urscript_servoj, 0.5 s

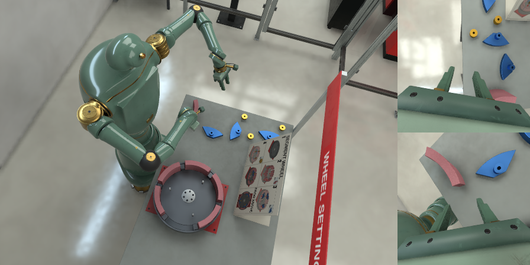R joints 88 8 -97 102 -114 77 -12, 346 92 980, -12 30 -95, 98 -11 -16, 60. L joints 111 90 -113 130 -133 81 22, 398 392 1032, 38 1 -93, 2 -100 0, 44. Torso joints 378. Base. Camera 687 -527 2307, -18 41 -90, 85 52 6
servoj([1.5395, 0.1461, -1.7008, 1.7740, -1.9919, 1.3405, -0.2011]) # right
rq_move(117) # right
servoj([1.9378, 1.5699, -1.9696, 2.2711, -2.3280, 1.4116, 0.3863]) # left
rq_move(154) # left
set_torso([0.378])
set_base([0.000, 0.000, 0.0000])

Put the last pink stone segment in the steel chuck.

servoj([1.4473, -0.1042, -1.6901, 1.4993, -1.8941, 1.1714, -0.7431]) # right
servoj([1.9379, 1.5701, -1.9695, 2.2715, -2.3273, 1.4107, 0.3865]) # left
set_base([0.000, 0.000, -0.0001])
